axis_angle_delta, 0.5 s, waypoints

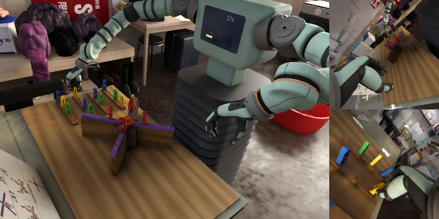R 472 -495 71, 0 0 -100, 100 -1 0, 6, tips 13 26 104, 13 51 105, 6 37 56. L 417 336 341, 0 -1 -100, -34 94 0, 31, tips 12 -18 104, 18 -61 105, 4 -62 105. Base. Camera 831 577 703, -56 -62 -55, -78 62 9

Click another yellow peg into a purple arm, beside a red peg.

right position: 0.1 0.9 3.3; rotation: -0.01 0.03 1.00 2.7; gripper: 0.0; thumb: 0.1 0.7 -0.2; index: 0.1 -0.7 -0.2; middle: 0.0 0.1 -0.4
left position: 0.0 0.0 0.0; thumb: 0.0 0.0 0.0; index: 0.0 0.1 0.0; middle: 0.0 0.0 0.0
base: 0.0 0.0 0.0
